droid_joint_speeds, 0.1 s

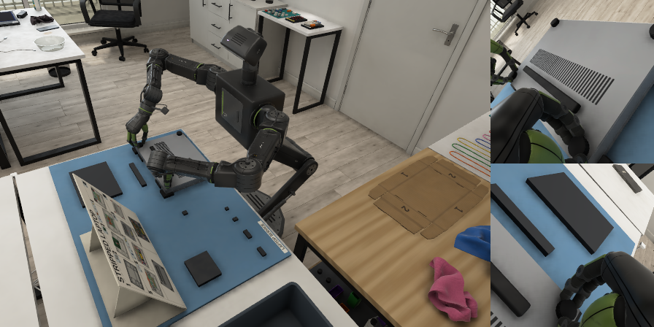R joints 99 61 -103 127 59 -62 60, 448 -191 55, 0 0 -100, 97 26 0, 16, tips 14 31 124, 25 62 125, 5 63 125, -10 43 56, -22 42 51. L joints 92 39 -94 89 126 -72 -71, 449 104 55, 0 -1 -100, 40 92 -1, 17, tips 14 -31 124, 24 -62 125, 6 -63 125, -10 -42 56, -22 -42 51. Torso joints 254. Base. Camera 782 1018 954, -47 -61 -64, -83 56 7

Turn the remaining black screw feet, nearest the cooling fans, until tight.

[-0.10, -0.40, 0.12, 0.14, -0.44, -1.10, 1.71, 0.99, 0.000, 0.000, 0.000, 0.000, 0.000, 0.000, 0.000, 0.000, 0.000, 0.000, 0.000, 0.000, 0.000, 0.000, 0.000, -0.12, -0.45, 0.17, -0.60, 0.13, -1.00, -1.22, 0.99, 0.000, 0.000, 0.000, 0.000, 0.000, 0.000, 0.000, 0.000, 0.000, 0.000, 0.000, 0.000, 0.000, 0.000, 0.000, 0.001, 0.000, 0.000, 0.00]
